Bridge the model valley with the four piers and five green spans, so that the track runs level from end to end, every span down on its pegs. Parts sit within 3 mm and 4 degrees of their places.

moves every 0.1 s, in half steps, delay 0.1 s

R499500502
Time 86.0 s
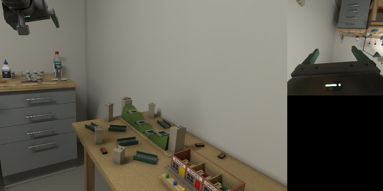C515 R413493425484540590407524473110e329456381

B502497496
B508489487
B515478474
B521468462
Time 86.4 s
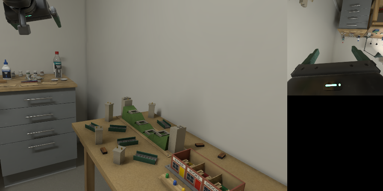C515 R417492423486540590406524475110e332456381

B526459453
B530453445
R503500499 B532449440
B532448439
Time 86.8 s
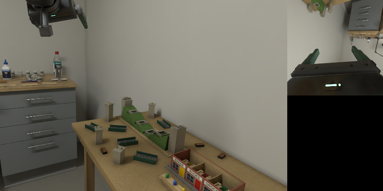C515 R447493408500540592403524490110e354456380

B532449441
B529453445
B526460452
B521468462
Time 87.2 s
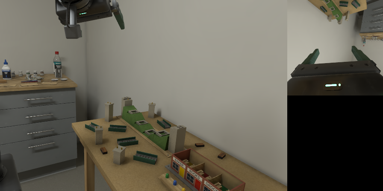C515 R479493384516540590403523507110e382456373

B515477473
B508488485
hold
hold
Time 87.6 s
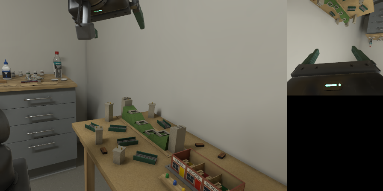C515 R490493373522540589404523514110e394456368

hold
hold
hold
hold
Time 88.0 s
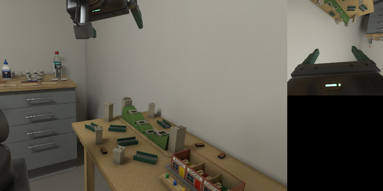C515 R489493373522540589404523514110e394456368

hold
R507504505499498496460
R517510511495494491460
R531518521490490484460
R542526529487486478500
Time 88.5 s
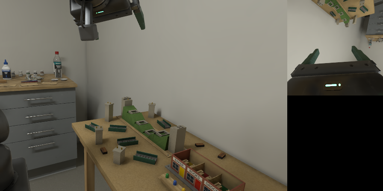C515 R491494374522541589404527511110e396456367

R548530533488482474460
R549532538486480474478
R548534542486480474500
R546534543486482472500
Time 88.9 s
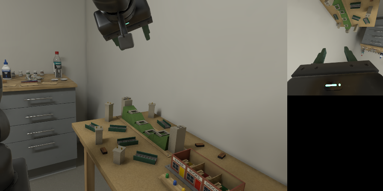C515 R501500381518546587410544495060e404457365

R542534545486482472500
R540534546488480474500
R539534548488480474500
R537534550488480474500
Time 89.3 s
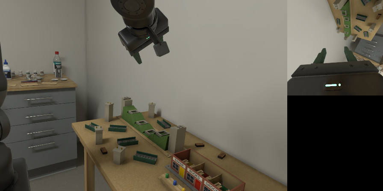C515 R511508391515551584424560477060e413458365

R533534551488478474500
R533534551488478474500
R531534553488480474500
R526534554488478474500
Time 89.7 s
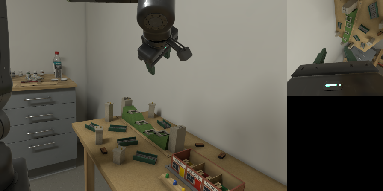C515 R519516402512557582442571459060e422460367

R524532556488478472500
R524534556490478472500
R520534558490478474500
R520534558489478476500
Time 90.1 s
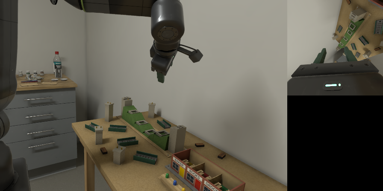C515 R525524415510561578466576445060e429462371

R517532559490476474500
R515532561490476474500
R511532560492476474500
R509532560492476474500
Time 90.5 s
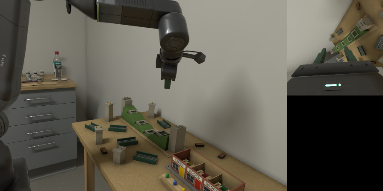C515 R530532428509566575492575435060e435465377

R507532562492476474500
R505532563492476474500
R503532563492476474500
R501530563492476474500
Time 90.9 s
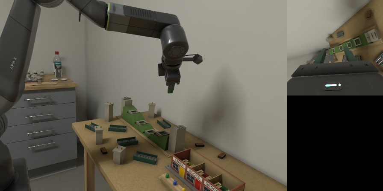C515 R532539442508569572519570431060e440468383

R501530563492476474500
R499530563491476476500
R497532562493474477500
R493530564494474475500
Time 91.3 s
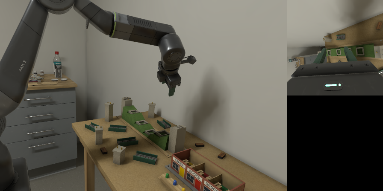C515 R533546456508572568544559433060e444471391

R491530563494474475500
R488528565493474477500
R488530565493476477500
R486530565494474475500
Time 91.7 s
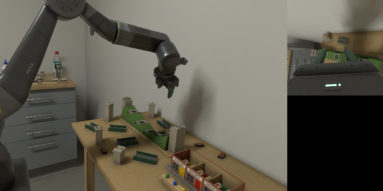C515 R532553470507575566567546441060e446475399

R485528562496474475500
R482530564495474477500
R480532566495474477500
R480534568496474475500
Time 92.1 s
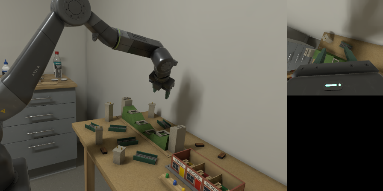C515 R529561485508576564584529455060e447479407

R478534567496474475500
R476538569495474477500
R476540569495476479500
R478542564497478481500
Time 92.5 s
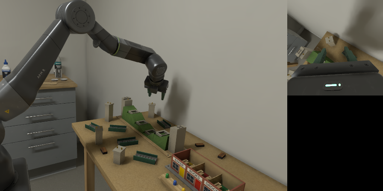C515 R524569500509577563596511473060e447484417

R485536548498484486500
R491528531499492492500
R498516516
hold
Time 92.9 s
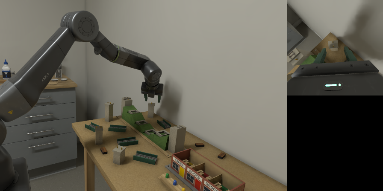C515 R521577512510578562599500485060e448490425

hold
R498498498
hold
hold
